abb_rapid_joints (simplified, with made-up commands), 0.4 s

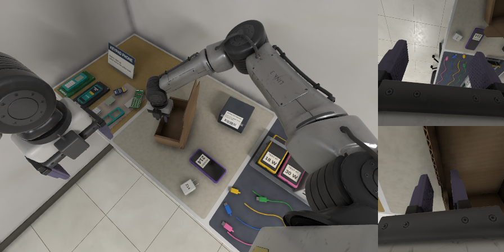R joints 85 42 -121 82 91 -55 107, 555 -315 57, 0 0 -100, -92 -39 0, 30. L joints 98 14 -82 100 100 -98 88, 448 -28 397, 0 0 -100, 0 -100 0, 94. Torso joints 452. Base. Head -52 61. Camera 201 -52 734, 30 -38 -87, -78 -62 0
T_ROB_R: MoveAbsJ [84.5,42.2,-121.1,82.0,90.9,-55.0,107.4], v10, fine, tool0;
T_ROB_R: g_MoveTo 29.5;
T_ROB_L: MoveAbsJ [98.2,13.5,-81.8,100.4,99.7,-98.4,88.2], v10, fine, tool0;
T_ROB_L: g_MoveTo 94.0;
Set_torso [452.3];
Set_base [0.0,0.0,0.0];
Set_head [-51.7,60.8];

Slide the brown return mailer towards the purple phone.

T_ROB_R: g_MoveTo 1.1;
Set_base [-0.2,0.0,0.0];
Set_head [-51.8,60.7];
